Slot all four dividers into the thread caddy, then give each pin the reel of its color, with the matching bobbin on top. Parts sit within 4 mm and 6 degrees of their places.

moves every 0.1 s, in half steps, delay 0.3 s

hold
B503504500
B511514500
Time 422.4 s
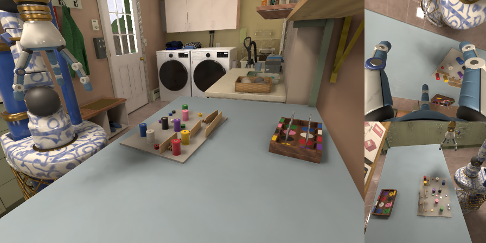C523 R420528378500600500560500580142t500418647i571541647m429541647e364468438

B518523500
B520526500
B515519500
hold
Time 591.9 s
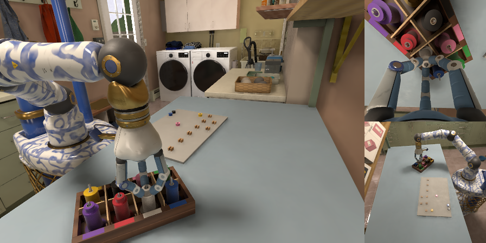C523 R477574335502600502573497568016t500486646i516508647m487509648e400514362

R502460508500498500500t500491500i507505500
R506460540t500492500i505504500m493503499e497478511
R510470576498496500500t500496501m497501500e491474513
R511486596499494502500
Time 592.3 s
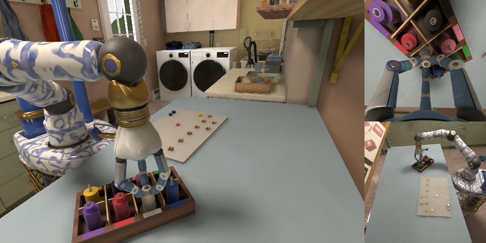C523 R477573335502600502573497568023t500482646i518509646m484511647e400513363

R514498606500492502500
R515504610502490500500
R515506610502490500500e506480515
R515508610502490501500e514484515
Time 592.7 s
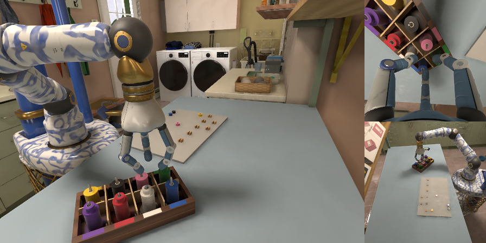C523 R479566348501600501571499570037t500474647i523513646m477514647e398507366

R515508610500490502500e520486516
R514508608500490500500
R514508608502488500500
R514508608502488501500
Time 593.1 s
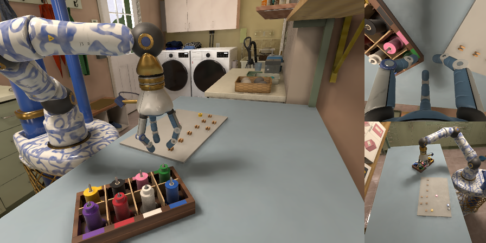C523 R482567372501600501566499575037t500474647i523513646m477514647e400502370

R515508610500490502500e541492523
R516506607500490500500e543496524
R516506605502490500500e546496528
R514508606502490500500e549496533
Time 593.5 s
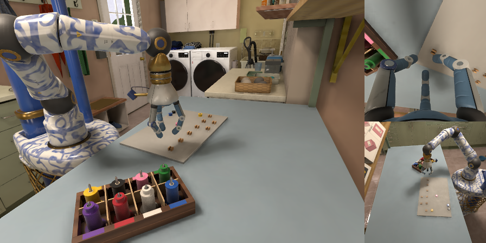C523 R485569395500600501559499581037t500474647i523513646m477514647e406499375

R514510608500490500500e552498537
R516514605500490500500
R515518603502492500500
R514530600502494500500
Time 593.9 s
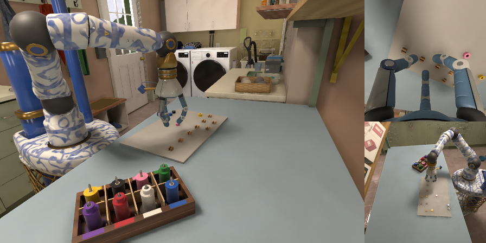C523 R488571419500600500553500585037t500474647i523513646m477514647e416497382

R511540586502494500500e556518536
R508546558e544522520
R505542528502498500500e527520510
R502526510
